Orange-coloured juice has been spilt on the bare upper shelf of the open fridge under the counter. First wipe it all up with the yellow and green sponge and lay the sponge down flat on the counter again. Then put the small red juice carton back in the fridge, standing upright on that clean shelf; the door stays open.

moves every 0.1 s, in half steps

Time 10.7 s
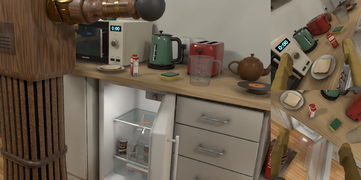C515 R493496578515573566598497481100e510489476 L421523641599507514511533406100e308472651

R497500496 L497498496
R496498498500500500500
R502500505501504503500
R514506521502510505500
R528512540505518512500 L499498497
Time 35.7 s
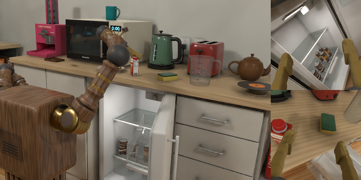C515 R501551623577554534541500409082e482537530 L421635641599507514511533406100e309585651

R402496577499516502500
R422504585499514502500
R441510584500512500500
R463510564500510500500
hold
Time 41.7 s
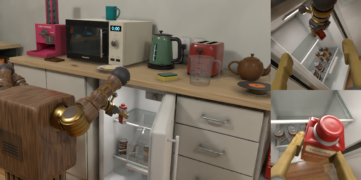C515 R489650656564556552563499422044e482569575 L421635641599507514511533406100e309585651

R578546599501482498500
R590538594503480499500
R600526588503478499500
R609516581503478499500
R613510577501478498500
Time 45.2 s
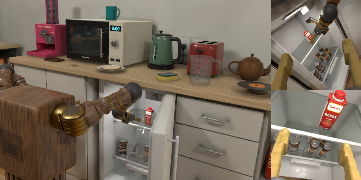C515 R504661667547547574584500446100e498586570 L421635641599507514511533406100e309585651

R464498478504498497500
R485500490501500498500
hold
hold
R499498497
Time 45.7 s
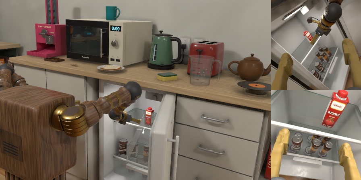C515 R501661666547546575585500447100e497585570 L421635641599507514511533406100e309585651

hold
hold
hold
R500498500
hold
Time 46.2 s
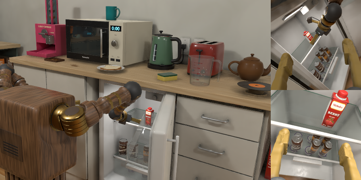C515 R501661666547546575585500447100e497585570 L421635641599507514511533406100e309585651

hold
R499500497
hold
hold
hold
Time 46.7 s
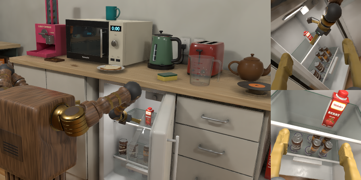C515 R501661666547547575585500447100e497585570 L421635641599507514511533406100e309585651

hold
hold
hold
hold
hold
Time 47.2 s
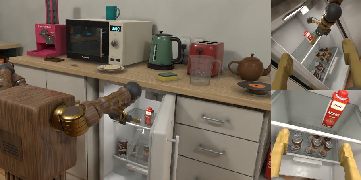C515 R501661666547547575585500447100e497585570 L421635641599507514511533406100e309585651

hold
hold
hold
hold
hold
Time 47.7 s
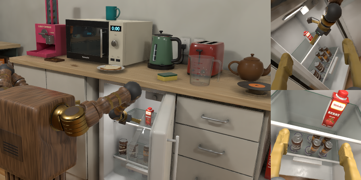C515 R501661666547547575585500447100e497585570 L421635641599507514511533406100e309585651

done
